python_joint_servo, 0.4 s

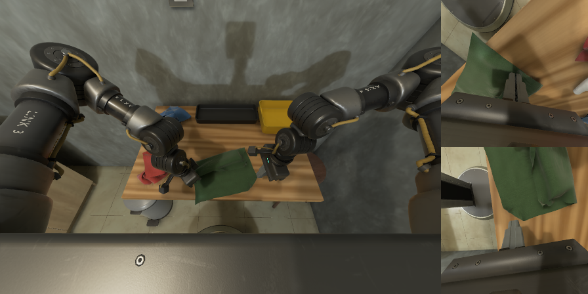R joints 96 31 -107 138 -65 -11 95, 357 -147 91, 0 21 -98, 99 15 4, 0. L joints 95 15 -123 134 -56 -30 -31, 371 105 33, 17 -19 -97, 77 64 1, 2. Torso joints 717. Base. Head 0 55. Camera 122 0 602, 57 0 -82, 0 -100 0
right.servo_j([1.670, 0.533, -1.874, 2.416, -1.129, -0.190, 1.663])
right.gripper.move(0.000)
left.servo_j([1.657, 0.267, -2.139, 2.330, -0.973, -0.529, -0.540])
left.gripper.move(0.002)
torso.move(0.717)
base.move(0.000, 0.000, 0.000)
head.move(0.001, 0.961)

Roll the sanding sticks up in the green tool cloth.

left.servo_j([1.633, 0.348, -2.103, 2.246, -0.911, -0.326, -0.620])
left.gripper.move(0.000)
